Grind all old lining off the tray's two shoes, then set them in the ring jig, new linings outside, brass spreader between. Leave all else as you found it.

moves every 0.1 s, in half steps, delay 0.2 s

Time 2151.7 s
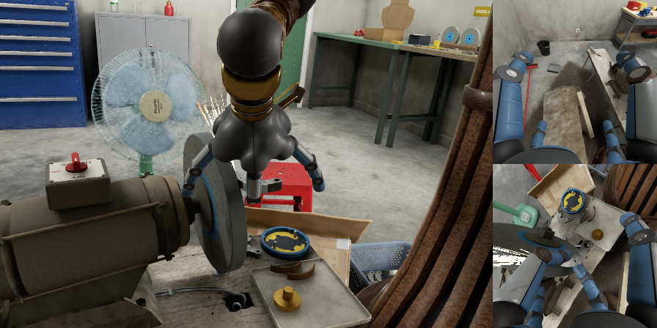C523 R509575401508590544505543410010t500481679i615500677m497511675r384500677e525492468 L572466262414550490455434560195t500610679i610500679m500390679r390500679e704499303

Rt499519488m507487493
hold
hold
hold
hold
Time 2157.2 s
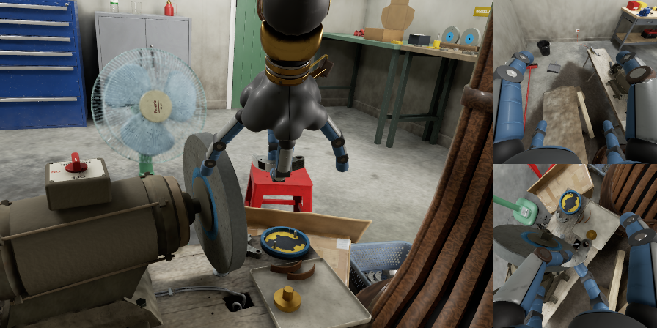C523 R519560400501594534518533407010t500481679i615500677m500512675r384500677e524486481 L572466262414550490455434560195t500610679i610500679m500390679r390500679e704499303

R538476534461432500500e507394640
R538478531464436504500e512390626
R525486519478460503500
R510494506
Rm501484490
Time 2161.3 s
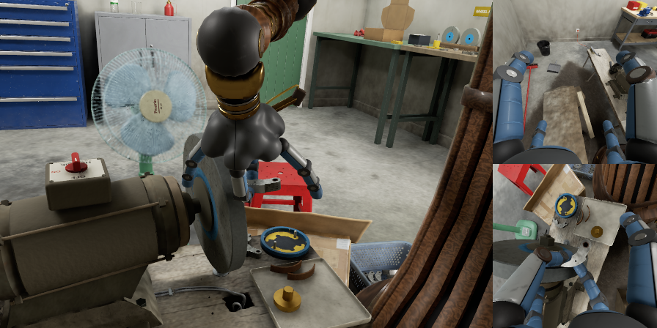C523 R507575402515589543484545412010t500481679i615500677m499511675r384500677e526493468 L572466262414550490455434560195t500610679i610500679m500390679r390500679e704499303

hold
R500502498
R498504500
Rm501483489
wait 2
R500502498
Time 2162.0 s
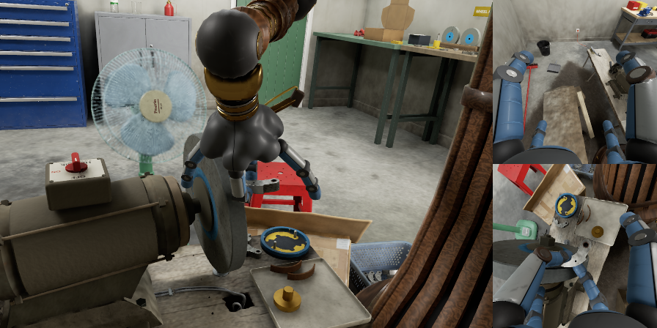C523 R507575403515589543484545412010t500481678i615500677m498511675r384500677e526493468 L572466262414550490455434560195t500610679i610500679m500390679r390500679e704499303

hold
R500502500
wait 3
R500502498
R498504498
hold
R500502498
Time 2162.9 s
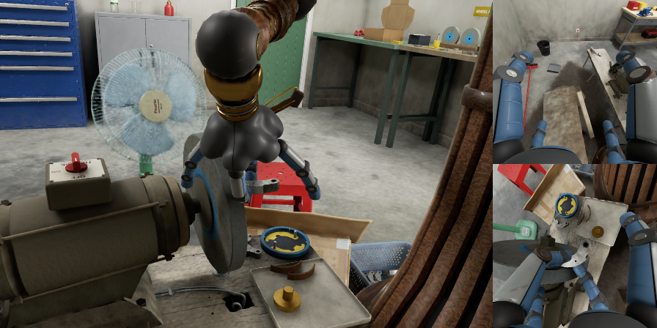C523 R507576403515589543484545412010t500481678i615500677m498511675r384500677e526493469 L572466262414550490455434560195t500610679i610500679m500390679r390500679e704499303

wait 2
R500502500t500516491m502483489
hold
R498502498
R498502498
hold
R500502498
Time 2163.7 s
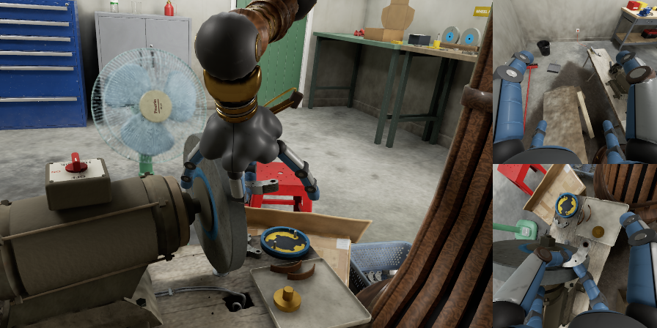C523 R507576404515589543484545412010t500481679i615500677m498511675r384500677e526493469 L572466262414550490455434560195t500610679i610500679m500390679r390500679e704499303

hold
R500504500
R498504500
hold
hold
R498504500
R498506502
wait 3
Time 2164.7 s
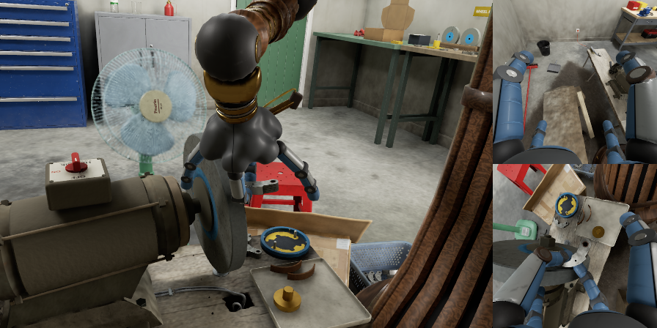C523 R507576404515589543485545412010t500481679i615500677m499511675r384500677e526493469 L572466262414550490455434560195t500610679i610500679m500390679r390500679e704499303

R502494489
R508484482
R516480478
R518482482
R514490489
hold
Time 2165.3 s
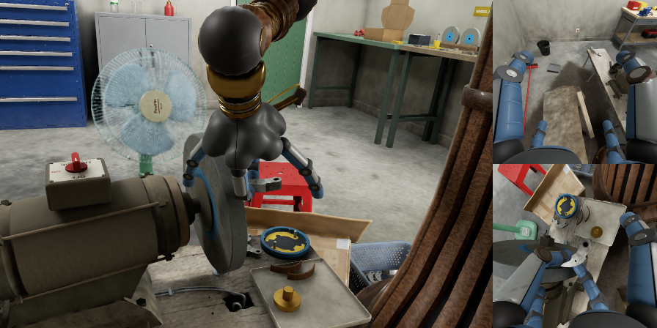C523 R509573401515589543484545412010t500481679i615500677m498511675r384500677e526493467 L571466262414550490455434560195t500610679i610500679m500390679r390500679e704499303

hold
hold
R499512496
R499520494
R499524494
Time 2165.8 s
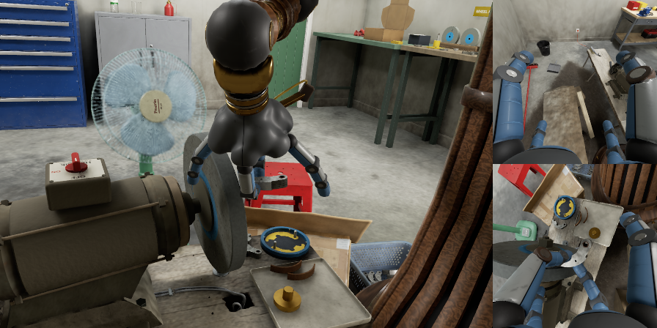C523 R510572400515589543484545412010t500481679i615500677m498511675r384500677e527494467 L572466262414550490455434560195t500610679i610500679m500390679r390500679e704499303

R497524495
R493520497
R492514500
R496508499
hold
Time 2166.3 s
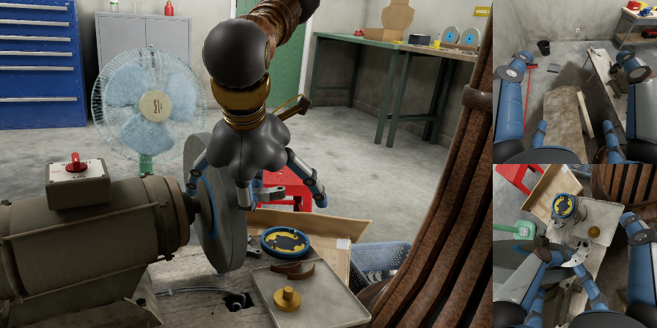C523 R509578400515589543484545412010t500481679i615500677m498511675r384500677e527494465 L572466262414550490455434560195t500610679i610500679m500390679r390500679e704499303

R500502498
hold
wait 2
R501504494
R503508493
hold
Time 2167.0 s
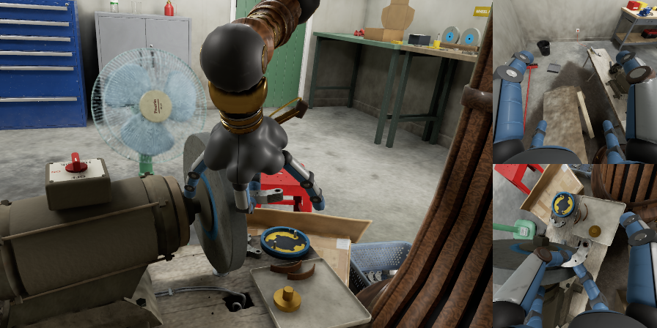C523 R509579400515589543484545412010t500481679i615500677m498511675r384500677e527495465 L572466262414550490455434560195t500610679i610500679m500390679r390500679e704499303

hold
hold
R499502496
hold
R503508495
R505512493
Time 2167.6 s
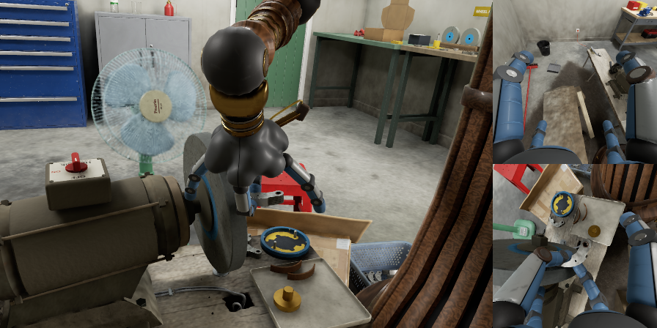C523 R509580399515589543484545412010t500481679i615500677m498511675r384500677e527495465 L572466262414550490455434560195t500610679i610500679m500390679r390500679e704499303

Rm503483489
hold
R500502498
hold
hold
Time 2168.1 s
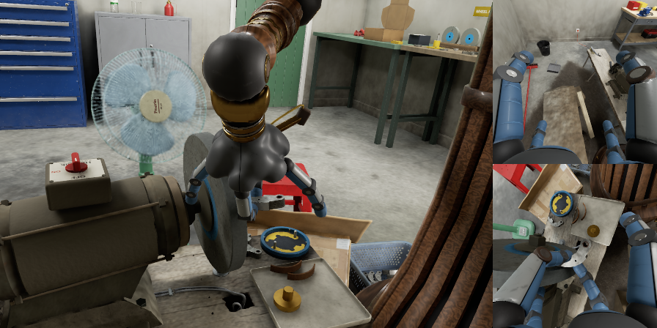C523 R510581399515589543484545412010t500481679i615500677m498511675r384500677e527495464 L572466262414550490455434560195t500610679i610500679m500390679r390500679e704499303

hold
R501506494
R503512493
R503510493
hold
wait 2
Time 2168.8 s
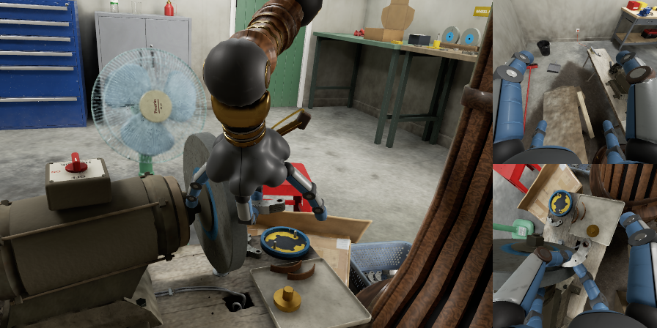C523 R510583398515589543484545412010t500481679i615500677m498511675r384500677e528496463 L572466262414550490455434560195t500610679i610500679m500390679r390500679e704499303

R501508496
R503514493
R503510495
hold
hold
hold
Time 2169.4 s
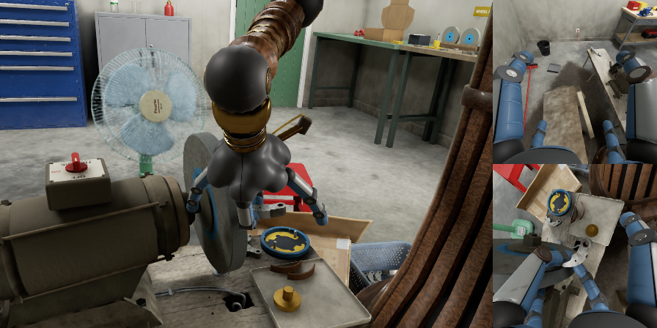C523 R510585398515589543484545412010t500481679i615500677m498511675r384500677e528496462 L572466262414550490455434560195t500610679i610500679m500390679r390500679e704499303

R501508496
R503514493
hold
hold
hold
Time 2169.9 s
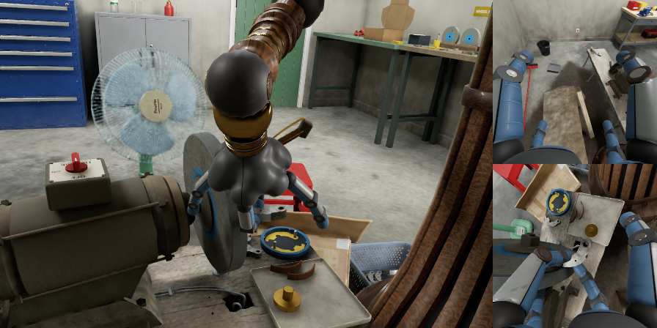C523 R511586397515589543484545412010t500481679i615500677m498511675r384500677e529497461 L572466262414550490455434560195t500610679i610500679m500390679r390500679e704499303

hold
R501508496
R503514493
R503512495
hold
hold
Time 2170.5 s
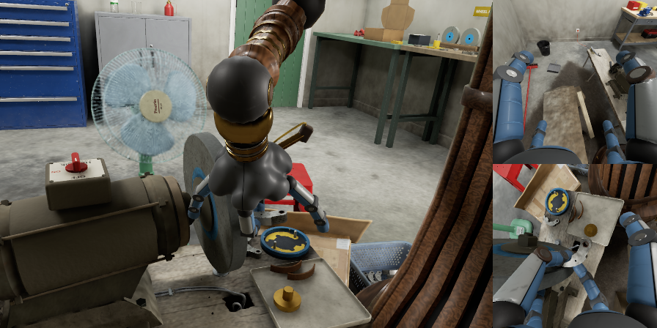C523 R511588397515589543484545412010t500481679i615500677m498511675r384500677e529497460 L572466262414550490455434560195t500610679i610500679m500390679r390500679e704499303

hold
R501508496
R501512496
R501510496
hold
hold
